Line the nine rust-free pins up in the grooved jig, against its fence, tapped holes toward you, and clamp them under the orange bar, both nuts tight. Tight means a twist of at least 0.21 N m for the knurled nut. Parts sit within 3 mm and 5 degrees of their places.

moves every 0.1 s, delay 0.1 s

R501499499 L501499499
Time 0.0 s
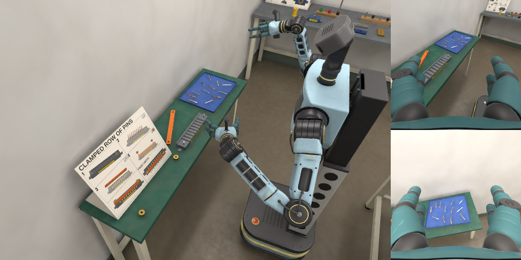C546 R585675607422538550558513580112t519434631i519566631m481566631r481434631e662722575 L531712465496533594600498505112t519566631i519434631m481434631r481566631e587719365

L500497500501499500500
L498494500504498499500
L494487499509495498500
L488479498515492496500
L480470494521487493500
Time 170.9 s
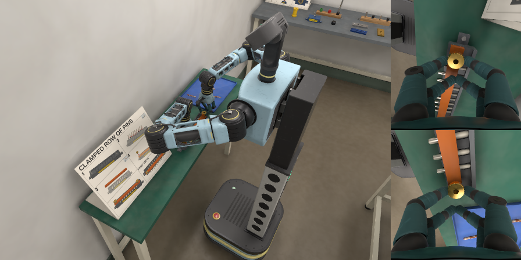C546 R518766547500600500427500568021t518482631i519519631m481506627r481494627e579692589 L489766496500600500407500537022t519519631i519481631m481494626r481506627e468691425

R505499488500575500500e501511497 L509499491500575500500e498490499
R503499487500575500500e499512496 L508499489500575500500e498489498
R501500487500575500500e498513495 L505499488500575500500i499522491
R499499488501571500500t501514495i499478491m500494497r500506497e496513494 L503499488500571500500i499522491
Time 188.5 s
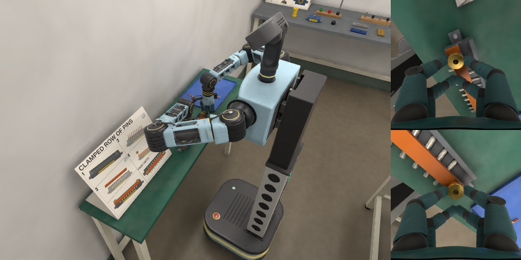C546 R519767545501600501472500596020t518482630i519518632m481505626r481495626e580696588 L490767495501600500437501577020t519518630i519482631m481495626r481505626e467689425

R501499498500511500500 Li501546465
R501499500500498500500 Li501546465
Li501546465
Li501546465
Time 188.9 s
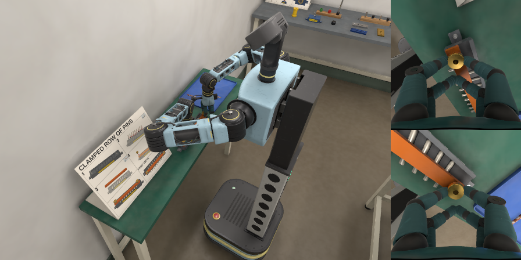C546 R519767545501600501478499598020t517482630i519518632m481505626r481495626e580696588 L490767495501600500437501577020t519518630i519482631m481495626r481505626e467689425

Li501546465
Li501546465
L501499500500501500500i501546465
L502499499500505500500i501546465
L502499499500509500500i501546465
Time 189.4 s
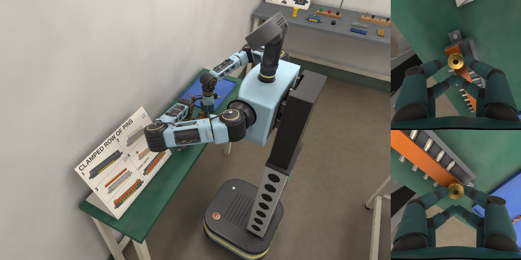C546 R519767545501600501475499597020t517482630i519518631m481505626r481495626e580696588 L490767495501600500437501578020t519518630i519482631m481495626r481505626e467689425

L502499498500512500500t499469484i501546465
L502499498500514500500i501546465
L502500498500514500500i501546465
L503500498500514500500i501546465
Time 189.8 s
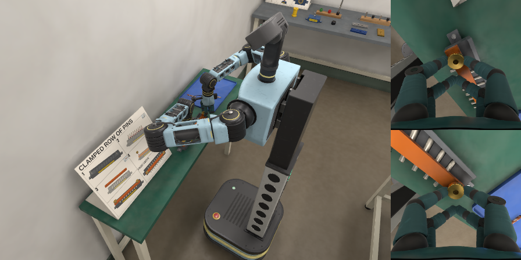C546 R519767545501600501475499597020t517482630i519518632m481505626r481495626e580696588 L491767494501600499447501585020t519518630i519481631m481495626r481505626e467689425

L503499499501512500500i501546465
L504499499501509500500i501545465
L504499500500507500500i501545465
L503499500500506500500i501545465
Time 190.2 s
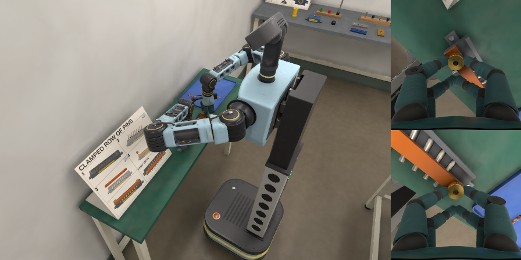C546 R519767545501600501475499597020t517482630i519518632m481505626r481495626e580696588 L491767493501600500456500590020t519518630i519482631m481495626r481505626e467688425

L502499500500505500500i501545465
L502499499500506500500i501545465
L502499499500508500500i501546465
L502499498500511500500i501545465
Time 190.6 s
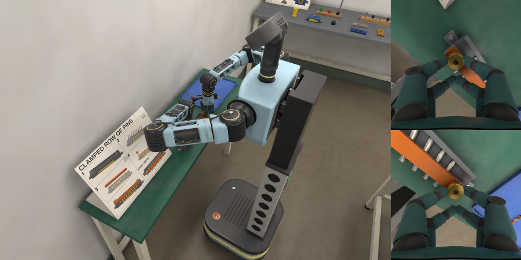C546 R519767545501600501475499597020t517482630i519518632m481505626r481495626e580696588 L491767493501600500463501593020t518518630i519482631m481495626r481505626e467688425

L502499498500513500500i501545465
L502500498500513500500i501545465
L502500498500511500500i501545465
L502499499501509500500t500469484i501545465
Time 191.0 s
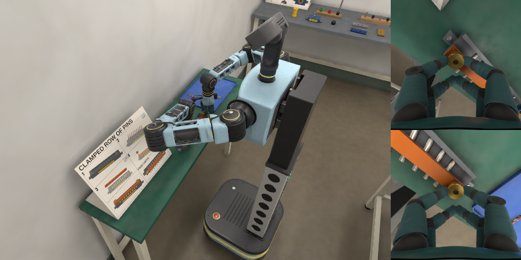C546 R519767545501600501475499597020t517482630i519518631m481505626r481495626e580696588 L491767493501600499474501597020t519518630i519482631m481495626r481505626e467688425

L501499499501507500500
R501499500500500500500 L501500500500498500500i501545465
Rt502532483i499453462 Li501545465
Li501545465
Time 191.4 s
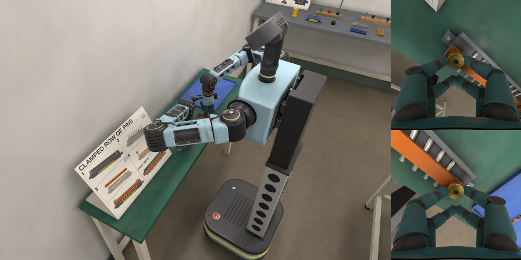C546 R519767545501600501475499597020t517482630i519518631m481505626r481495626e580696588 L492767493501600500478500597020t520518630i519482631m481495626r481505626e467688424

Li501545465
Li501545465
R501499499500503500500 Li501545465
R501499498500507500500 Li501545465
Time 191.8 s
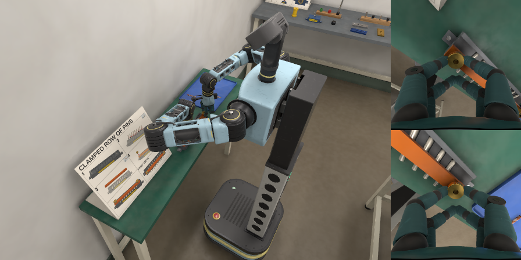C546 R519767545501600501475499597020t518482631i519518631m481505626r481495626e580696588 L492767493501600500475501597020t520518630i519482631m481495626r481505626e467688424

R501499498500511500500 Li502545465
R501499498500513501500 Li502545465
R501500497500514501500 Li502545465
R501499497500515500500 Li502545465
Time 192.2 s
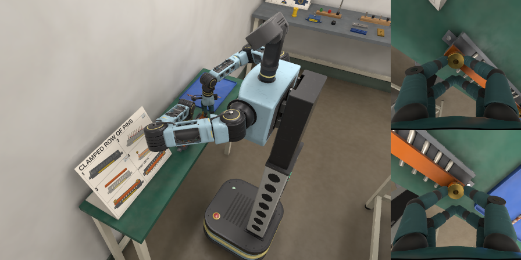C546 R519767544501600501486499599020t518482631i519518631m481505626r481495626e580697587 L492767493501600499475501597020t520518630i519482631m481495626r481505626e467688424

R501499497500514500500 Li502545465
R501499498500511500500 Li502545465
R501499498500508500500i499453462 Li502545464
R501499499500507500500 Li502545464
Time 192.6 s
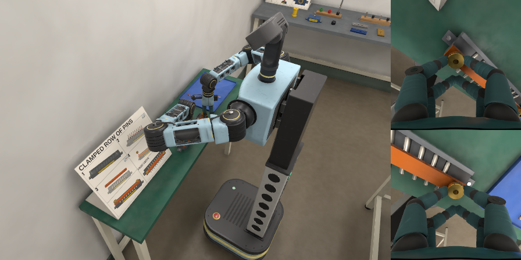C546 R519767544501600501498499600020t518482631i519518631m481505626r481495626e580698587 L492767493501600499475501597020t520518630i519482631m481495626r481505626e467688424

R501500499500506500500t501532484i499453462 Li502545464
R501500499500506500500i499453462 Li502545464
R501499500500499500500i499453462 L501500499500500500500i502545464
Ri499453462 Li502545464
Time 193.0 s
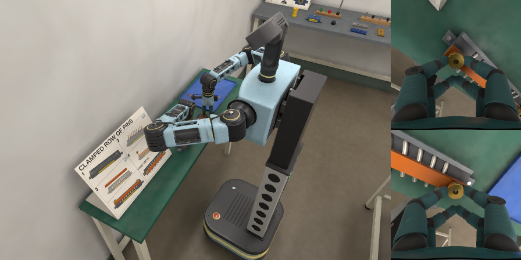C546 R519767544501600501503499600020t518482631i519518631m481505626r481495626e580698587 L492767493501600500475501597020t520518630i519482631m481495626r481505626e467688424

Ri499453462 Li502545464
Ri499453462 Li502545465
Ri499453462 Li502545465
R501500499t501524490i499463477m500477485r500522485 Lt499477490i502536478m500522485r500478485
Rt500507498i499488496m500493497r500507497 Lt500493498i501512496m500507497r500493497
Rt500499500i500501500m500501500r500499500 Lt500501500i500499500m500499500r500501500
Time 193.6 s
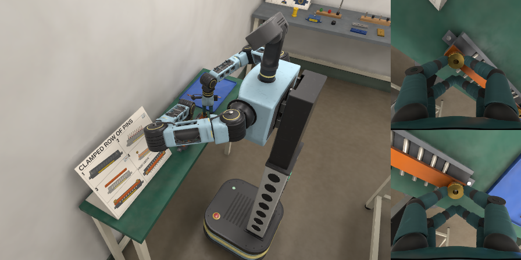C546 R519767544501600501499500600020t518482631i519518631m481505626r481495626e580698587 L492767493501600500475501597020t519518630i519482631m481495626r481505626e467688424

Rt500497500i500503500m500503500r500497500 Lt500503500i500497500m500497500r500503500
Rt500495499i500505499m500506500r500494500 Lt500505500i500495500m500494500r500506500
Rt501481499i500517499m500522503r500477503 Lt499518500i500481500m500477503r500523503
Rt501480500i500520499m500527504r500473504 Lt499521500i500481500m500473504r500527504
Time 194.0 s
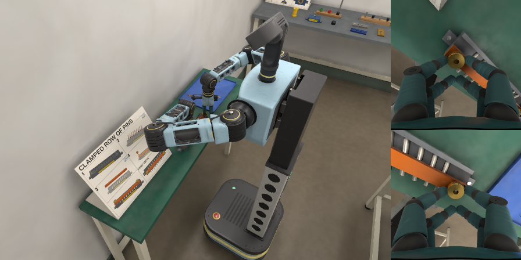C546 R519767544501600501500499600027t517478631i519522632m481508627r481492627e580698587 L492767493501600499475501597027t520522631i519479631m481492627r481508627e467688424

Rt501487500i500514499m500524503r500476503 L500499500t499513500i500486500m500476503r500524503
Ri500506500r500485502 Lt500504500i500494500
Rt500501500m500508500 Lt500499500i500499500m500492501r500507501
R500498500 L501498500
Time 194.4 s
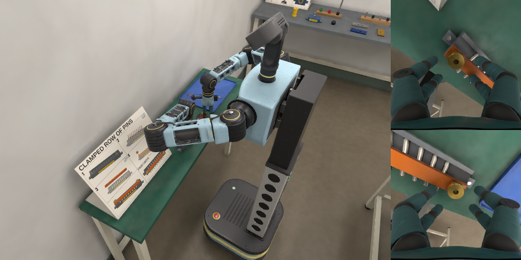C546 R519767544501600501500499600061t518461631i519538631m481534631r481466631e580698587 L492767493501600499475501597061t519539631i519462631m481466631r481534631e467688424

R501492499r500498500 L501495499r500502500
R501485501 L501491499m500499500
R504474509502500502500 L499485498501500501500r500501500
R507468520504500505500 L497480498
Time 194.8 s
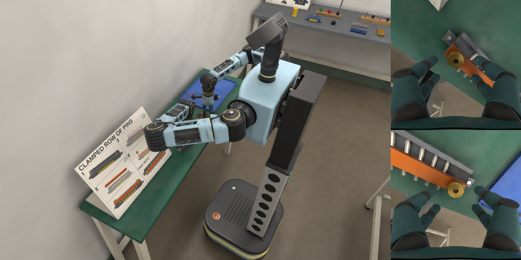C546 R519765544501600501500499600060t518462631i519538631m481538631r481463631e580697587 L492766493501600500475501597061t519539631i519462631m481462631r481537631e467687424

R510469533507500508500 L494475496502500502500
R513476543508500510500 L491473495503500503500
R514481550509500511500 L486474493504500505500
R515484553510500511500 L482476491506500506500
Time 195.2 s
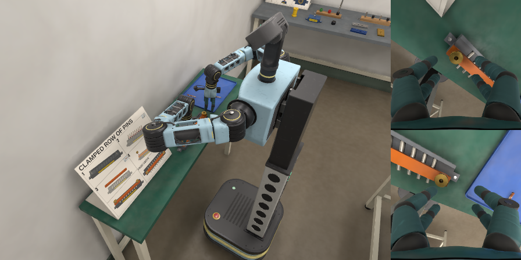C546 R522756552494600506501494600060t518462631i519538631m481538631r481462631e589692591 L490759492499600502475498597061t519539631i519462631m481462631r481538631e467684421

R516485553511500511500 L479479489507500507500
R516485553511500512500 L478480488507500507500
R516485553511500512500 L479482488506500507500
R515486550510500512500 L482485490506500506500
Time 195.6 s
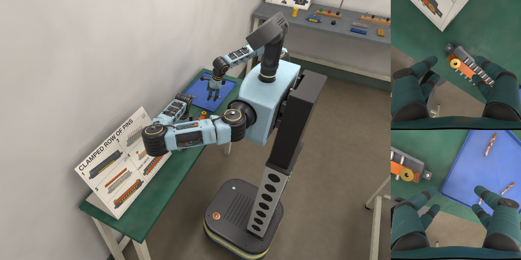C546 R527750571480596518502482598060t518462631i519538631m481538631r481462631e609685592 L482751489492599510476489596061t519539631i519462631m481462631r481538631e468680410

R512489541508500509500 L485488492505500505500
R509492529506500507500 L489491494503500504500
R505495517
hold
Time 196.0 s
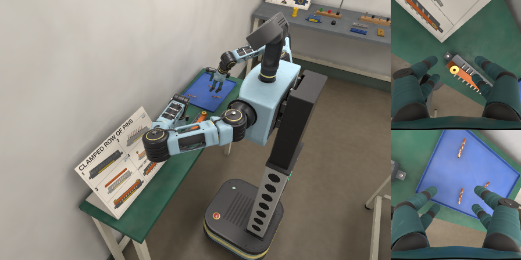C546 R530747584471592525504475597060t518462631i519538631m481538631r481462631e618682590 L478747487487598515477483596061t519539631i519462631m481462631r481538631e469679405

hold
hold
hold
hold
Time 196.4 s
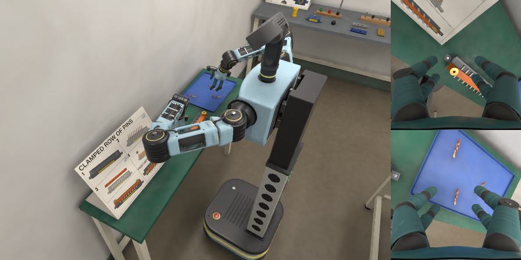C546 R531747586469591527505473596060t518462631i519538631m481538631r481462631e620681590 L477747487486598515477482596061t519539631i519462631m481462631r481538631e469678405

hold
hold
hold
hold
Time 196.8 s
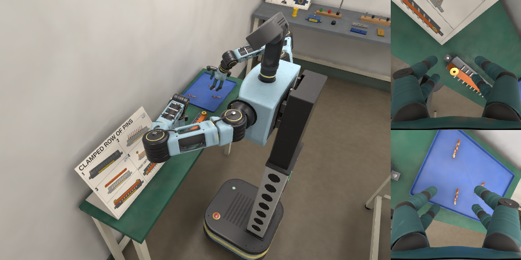C546 R531747586469591527505473596060t518462631i519538631m481538631r481462631e620681590 L477747487486598515477482596061t519539631i519462631m481462631r481538631e469678405

hold
hold
hold
hold
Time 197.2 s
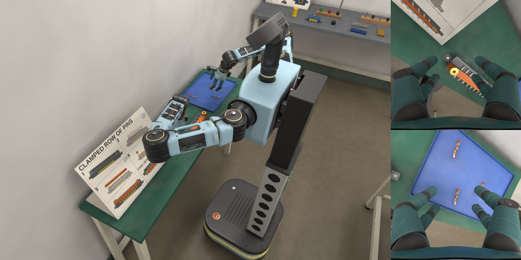C546 R531747586469591527505473596060t518462631i519538631m481538631r481462631e620681590 L477747487486598515477482596061t519539631i519462631m481462631r481538631e469678405

done
